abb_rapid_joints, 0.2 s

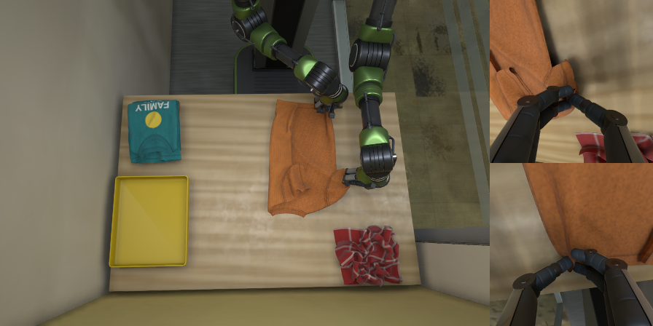R joints -39 6 104 28 -81 137, 406 112 15, 0 1 -100, -8 -100 -1, 0, tips 0 -7 142, 12 8 144, -12 8 144. L joints -6 36 70 -25 -94 -108, 692 165 66, -1 -24 -97, 37 90 -23, 0, tips 0 5 142, 12 -7 144, -12 -7 144. Torso joints 557. Base. Camera 859 -205 1093, -22 1 -97, 1 100 1
T_ROB_R: MoveAbsJ [-39.2,6.4,104.3,28.1,-81.3,137.1], vmax, fine, tool0;
T_ROB_R: g_MoveTo 0.0;
T_ROB_R: Set_thumb [0.0,-7.0,141.6];
T_ROB_R: Set_index [11.5,7.8,143.9];
T_ROB_R: Set_middle [-11.5,8.4,143.9];
T_ROB_L: MoveAbsJ [-6.4,36.3,69.8,-24.7,-94.2,-108.2], vmax, fine, tool0;
T_ROB_L: g_MoveTo 0.0;
T_ROB_L: Set_thumb [0.0,5.2,142.2];
T_ROB_L: Set_index [11.5,-6.6,144.3];
T_ROB_L: Set_middle [-11.5,-6.9,144.3];
Set_torso [556.9];
Set_base [0.0,0.0,0.0];

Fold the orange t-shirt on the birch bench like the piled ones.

T_ROB_R: MoveAbsJ [-39.0,6.1,104.2,28.1,-81.3,136.8], vmax, fine, tool0;
T_ROB_R: Set_thumb [0.0,6.7,134.8];
T_ROB_R: Set_index [11.5,-2.7,139.3];
T_ROB_R: Set_middle [-11.5,-2.8,139.3];
T_ROB_L: Set_thumb [0.0,-10.5,133.4];
T_ROB_L: Set_index [11.5,6.0,138.4];
T_ROB_L: Set_middle [-11.5,5.6,138.4];
Set_base [0.0,-0.2,0.0];
